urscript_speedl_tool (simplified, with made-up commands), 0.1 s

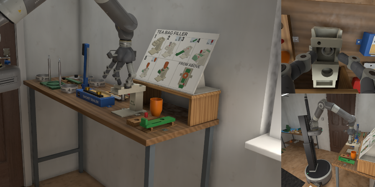R -73 313 1493, -3 100 3, -64 -4 77, 43, tips 0 -36 176, 30 120 161, 0 31 178, -30 120 161. Base. Camera 474, 1 24 97, 100 -3 0

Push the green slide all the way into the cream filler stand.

speedl(in_tool([0.008, -0.032, -0.091, 0.00, 0.00, 0.00]), a=5)
rq_move(187)
set_thumb([0.000, 0.014, 0.000])
set_index([0.000, 0.000, 0.000])
set_middle([0.000, 0.000, 0.000])
set_ring([0.000, 0.000, 0.000])
set_base([0.000, 0.000, 0.00])
